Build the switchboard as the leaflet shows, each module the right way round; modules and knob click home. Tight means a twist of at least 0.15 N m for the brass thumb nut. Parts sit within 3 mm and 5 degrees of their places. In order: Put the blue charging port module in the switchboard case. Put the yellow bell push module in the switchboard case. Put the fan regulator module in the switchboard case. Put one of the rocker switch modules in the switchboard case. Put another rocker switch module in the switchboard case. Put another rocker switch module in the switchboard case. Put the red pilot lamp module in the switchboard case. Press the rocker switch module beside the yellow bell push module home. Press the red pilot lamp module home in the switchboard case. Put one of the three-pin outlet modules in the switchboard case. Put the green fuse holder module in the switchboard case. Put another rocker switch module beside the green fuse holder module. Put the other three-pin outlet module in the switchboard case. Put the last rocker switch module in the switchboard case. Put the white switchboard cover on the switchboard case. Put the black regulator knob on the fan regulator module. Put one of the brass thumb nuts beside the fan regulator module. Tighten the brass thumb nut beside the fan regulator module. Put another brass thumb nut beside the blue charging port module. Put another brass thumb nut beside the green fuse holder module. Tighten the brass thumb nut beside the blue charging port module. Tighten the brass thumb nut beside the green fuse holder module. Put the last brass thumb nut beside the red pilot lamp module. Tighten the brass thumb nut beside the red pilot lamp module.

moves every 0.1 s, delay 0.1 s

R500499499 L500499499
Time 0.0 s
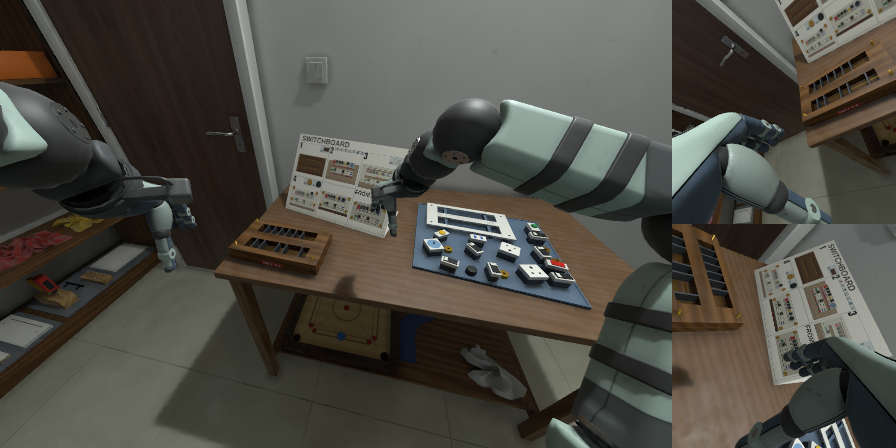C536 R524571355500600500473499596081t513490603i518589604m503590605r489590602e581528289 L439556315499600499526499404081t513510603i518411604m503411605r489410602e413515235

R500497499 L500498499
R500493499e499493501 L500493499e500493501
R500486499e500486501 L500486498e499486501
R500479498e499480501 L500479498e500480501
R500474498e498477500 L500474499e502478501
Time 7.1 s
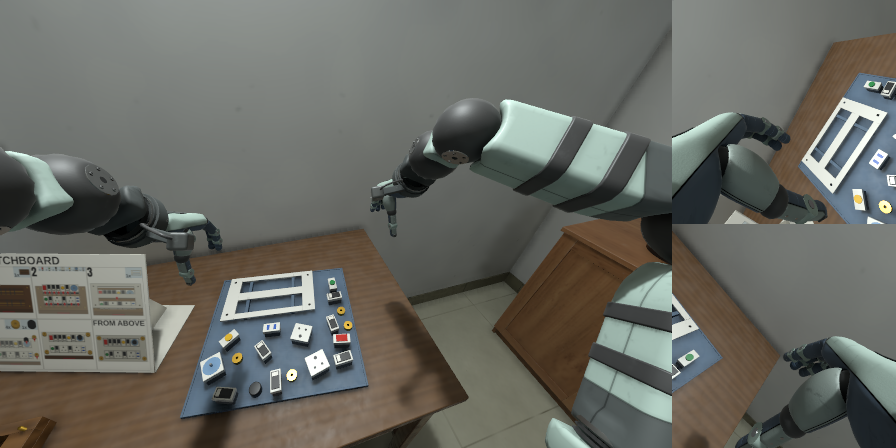C536 R524571355500600500473500596081t513490603i518589604m503590605r489590602e581528289 L443575320499600500482499402063t513499605i520424605m505423605r491466556e400525239

L512558514500539499500t500496500m500504500
L512557514500539500500t500493500i500503500m500505500e484535530
L513558514501540500500t499500500i501500500m500501500
L513557514501540500500t500499500i500501500m500501500
L512556514501539500500
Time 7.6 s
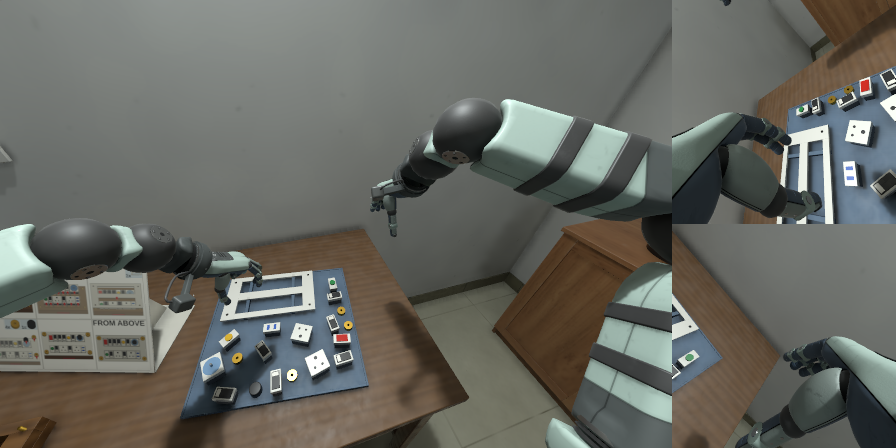C536 R524571355500600500473500596081t513490603i518589604m503590605r489590602e581528289 L450605328499600500422499438056t512495605i520427605m505427605r491466556e394542255

L511555513500538500500
L510548511500532500500
L508536508501525500500
L505520504501515500500
hold
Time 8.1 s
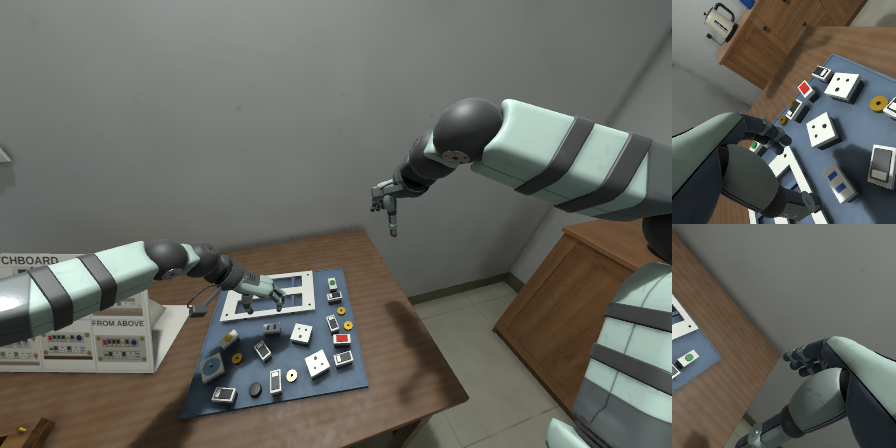C536 R524571355500600500473500596081t513490603i518589604m503590605r489590602e581528288 L454627333500600500401500484055t513495605i520427605m505427605r491466556e402552271

hold
hold
hold
hold
hold
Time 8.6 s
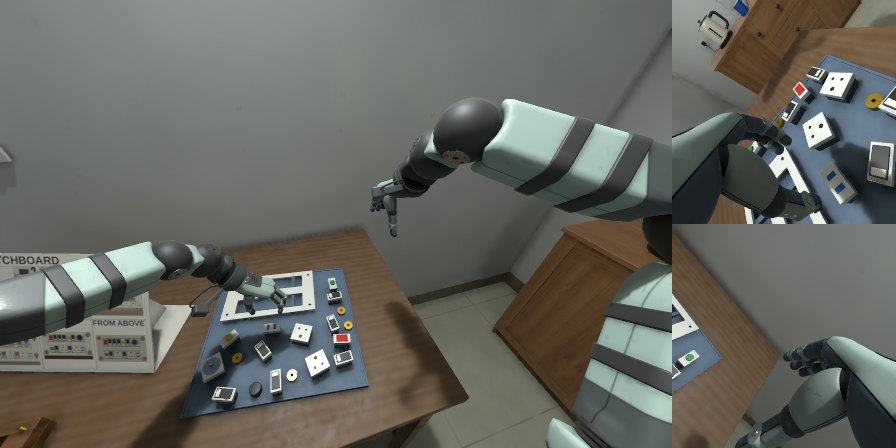C536 R524571355500600500473500596081t513490603i518589604m503590605r489590602e581528289 L454627333500600500401500485055t513495605i520427605m505427605r491466556e402552271

hold
hold
L499510499
L498522499500501500500
L498530499
L498531499500502500500
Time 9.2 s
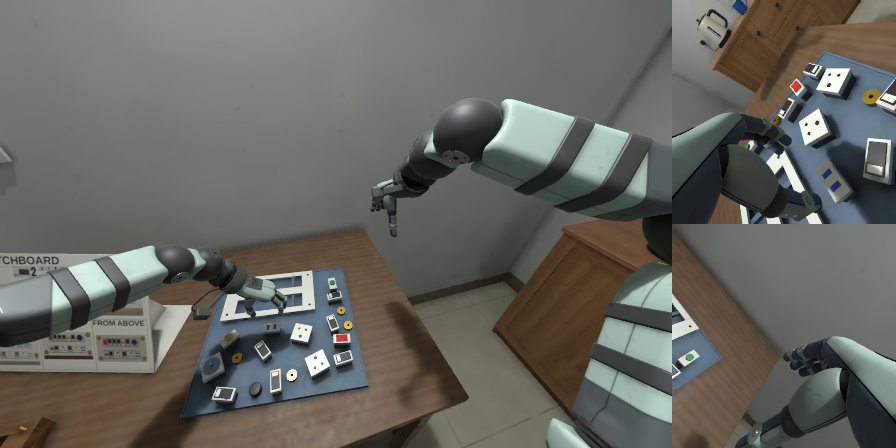C536 R524571355500600500473500596081t513490603i518589604m503590605r489590602e581528289 L454633333500600500401500486055t513495605i520427605m505427605r491466556e403555273

L499530499
L499528499e501521508
L500525498
L499522499
L500513499
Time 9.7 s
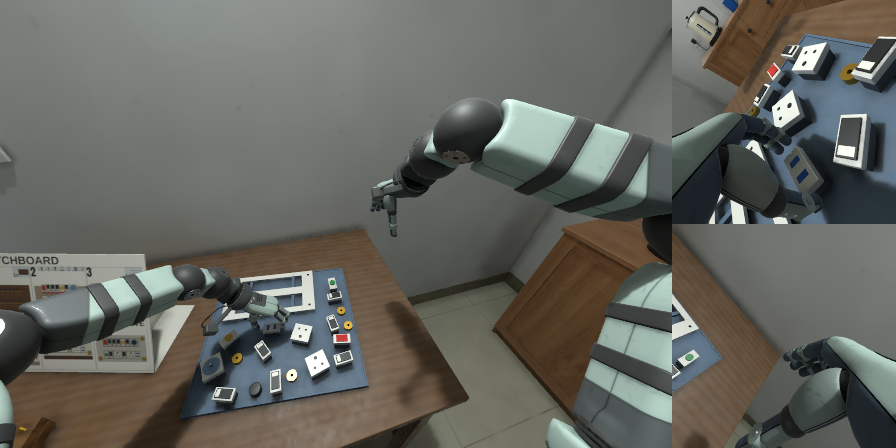C536 R524571355500600500473500596081t513490603i518589604m503590605r489590602e581528288 L453648333500600500401500487055t513495605i520427605m505427605r491466556e403564277

hold
hold
Lt500499500i500502500m500502500
Lt500496500i500505500m500505500
Lt500492500i500508500m500508500
Lt500490500i500510500m500510500
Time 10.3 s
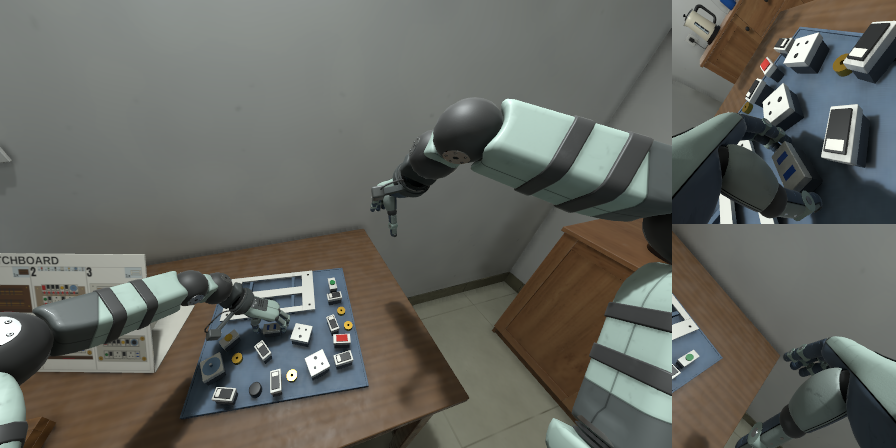C536 R524571355500600500473500596081t513490603i518589604m503590605r489590602e581528289 L453650333500600500401500487050t513493605i520430605m505430605r491466556e403565277

Lt500490500i500505500m500505500
Lt500500499i501500500m500501500
Lt500494499i500502499m500502499r500500499
Lt501489498i499505499m500505498r500500497
Lt501485498i499507499m500507498
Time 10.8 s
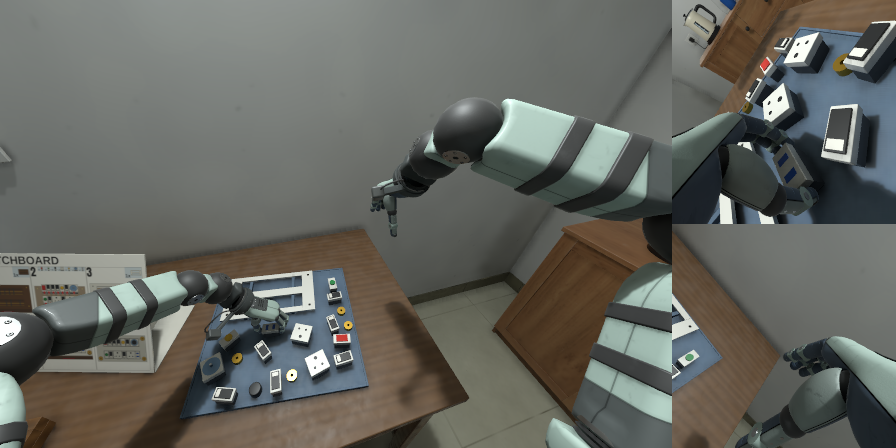C536 R524571355500600500473500596081t513490603i518589604m503590605r489590602e581528288 L453650333500600500401500487042t513489604i520435605m505435605r491466555e403565277

hold
Lt501485498i500508499m500508498r500500498
Lr500500498
Lr500500498
Lm500507499r500500498
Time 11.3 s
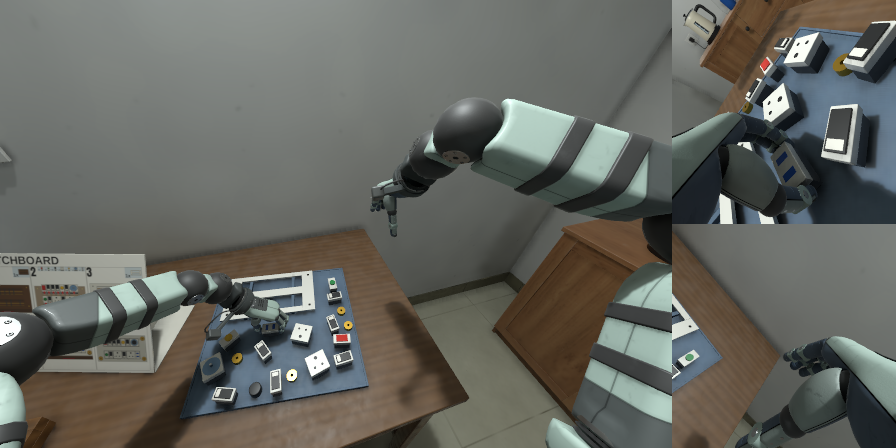C536 R524571355500600500473500596081t513490603i518589604m503590605r489590602e581528288 L453650333500600500401500487039t513487604i520436605m505436605r491466551e403565277

hold
L500496499r500499498
L500482499
L498465498
L492451492500497499500r500499498
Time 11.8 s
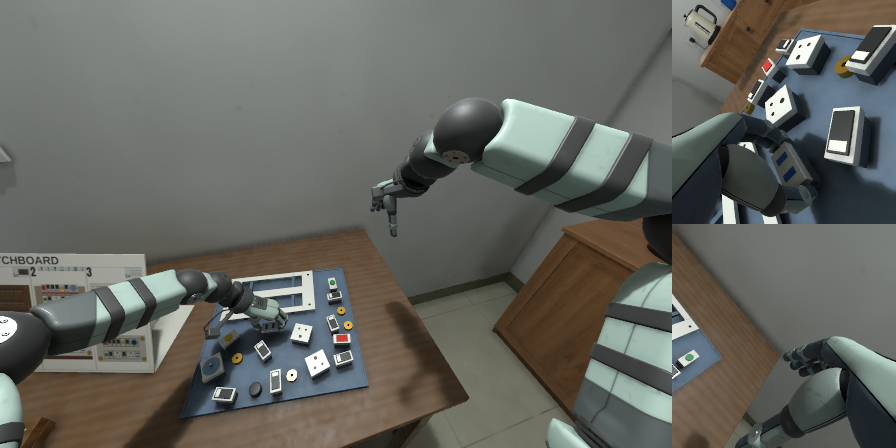C536 R524571355500600500473500596081t513490603i518589604m503590605r489590602e581528288 L453645333500600500401500487039t513487604i520436605m506436605r491465549e403560275

L482448485501492499500
L466463474501485499500
L452482465501480499500e457495446
L445495461501478499500e455508439
L445499461502477499500e462512436
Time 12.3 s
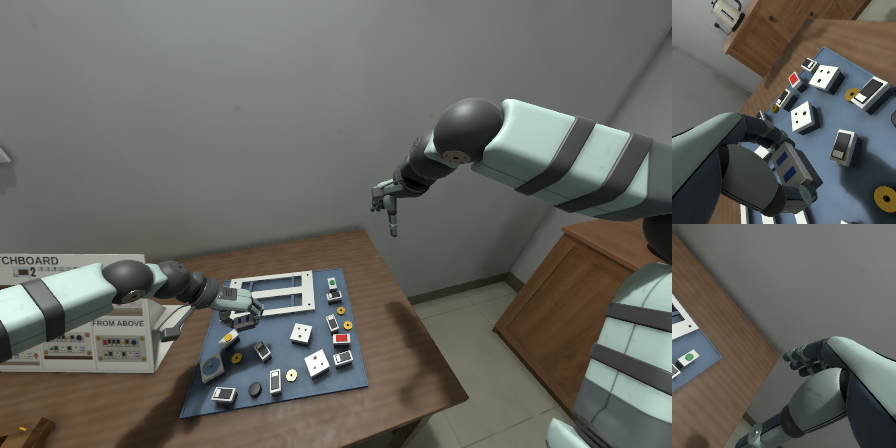C536 R524571355500600500473500596081t513490603i518589604m503590605r489590602e581528289 L437628322501600502407502464039t513487604i520436605m506436605r491464547e385553251

L446500460502476499500e468517431
L447500460502477500500e475524430
L446500460501477500500e482535432
L446500460501477500500
L446500461501476500500
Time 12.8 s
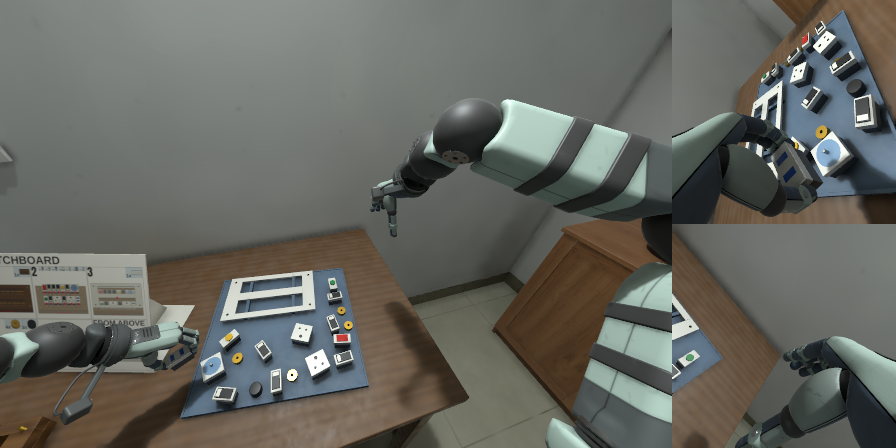C536 R524571355500600500473500596081t513490603i518589604m503590605r489590602e581528289 L409628301500600506430505429039t513487604i520436605m506436605r491464547e373570214

L447500461502477501500
L447500461501477501500e512556459
L446500460501476501500e516537461
L444500459500476501500e517519462
L444499459501476502500e517507464
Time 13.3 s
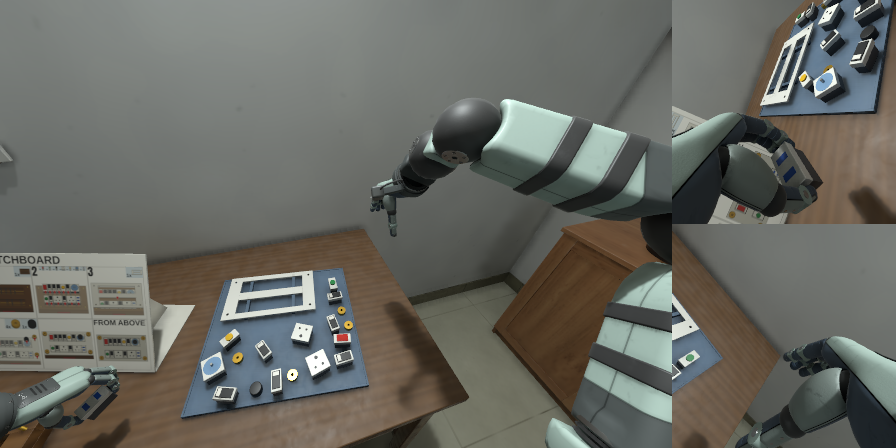C536 R524571355500600500473500596081t513490603i518589604m503590605r489590602e581528289 L381628281497599510465508407039t513487604i520436605m506436605r491464547e380595191

L444498459501476502500e516497466
L445498460501476502500e515491469
L447500461501476502500e514491474
L449503463501477502500e512496481
L461512472500483502500e510501487
